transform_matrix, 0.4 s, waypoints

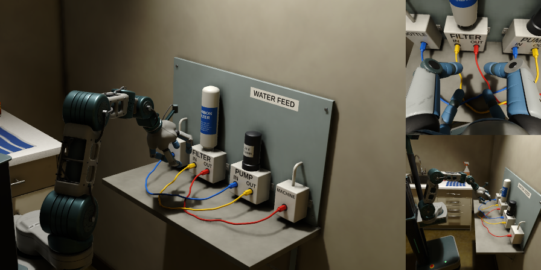R 545 -153 1013, 62 -18 -76, -71 -53 -46, 61, tips 0 -40 158, 40 0 157, 0 40 158, -40 0 158. Base. Camera -915 -981 1698, 84 42 -34, 46 -89 4
matrix: 0.326 -0.713 0.620 0.545 -0.829 -0.531 -0.175 -0.153 0.454 -0.457 -0.765 1.013; gripper: 0.061; thumb: 0.000 -0.040 0.158; index: 0.040 0.000 0.157; middle: 0.000 0.040 0.158; ring: -0.040 0.000 0.158
base: 0.000 0.000 0.000

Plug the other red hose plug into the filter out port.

matrix: 0.326 -0.715 0.619 0.543 -0.829 -0.530 -0.176 -0.153 0.454 -0.456 -0.766 1.015; index: 0.040 0.000 0.158; middle: 0.000 0.040 0.157; ring: -0.041 0.000 0.158
